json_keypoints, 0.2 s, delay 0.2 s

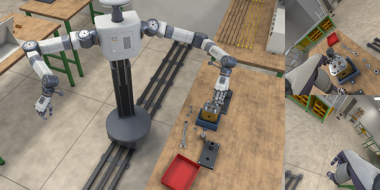R 473 -530 218, 0 0 -100, 65 -76 0, 12, tips 15 28 124, 15 66 125, 6 43 74, -10 40 66, -22 39 60. L 586 496 209, 0 0 -100, -78 63 0, 96, tips 15 10 123, 21 -103 125, 4 -104 126, -13 -105 122, -28 -102 104. Base. Camera 1525 -187 1372, -67 15 -73, 25 97 -3
{"right": {"points": [473.8, -529.9, 337.8, 463.2, -518.0, 217.8, 483.7, -542.0, 217.8], "thumb": [14.8, 28.2, 124.1], "index": [15.3, 66.4, 125.3], "middle": [6.4, 43.0, 73.9], "ring": [-9.8, 40.1, 65.6], "little": [-21.6, 39.0, 59.6]}, "left": {"points": [585.7, 496.3, 329.4, 540.7, 532.4, 209.3, 631.1, 459.6, 209.6], "thumb": [15.1, 9.8, 123.5], "index": [20.8, -103.2, 125.1], "middle": [4.1, -103.6, 125.7], "ring": [-12.6, -104.6, 121.6], "little": [-27.9, -101.6, 103.8]}, "base": [0.0, 0.0, 0.000]}

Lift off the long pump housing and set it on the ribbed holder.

{"right": {"points": [473.8, -530.2, 337.6, 463.3, -518.2, 217.6, 483.8, -542.1, 217.6], "thumb": [14.9, 28.0, 124.1], "index": [15.2, 65.2, 125.3], "middle": [6.1, 43.2, 73.6], "ring": [-9.9, 40.4, 64.9], "little": [-21.4, 39.0, 59.7]}, "left": {"points": [623.3, 455.3, 303.4, 578.7, 491.5, 183.2, 669.1, 418.8, 183.7], "thumb": [15.0, 9.8, 123.5], "index": [20.8, -103.4, 124.8], "middle": [4.1, -103.5, 125.7], "ring": [-12.5, -104.5, 121.6], "little": [-28.2, -103.0, 103.0]}}
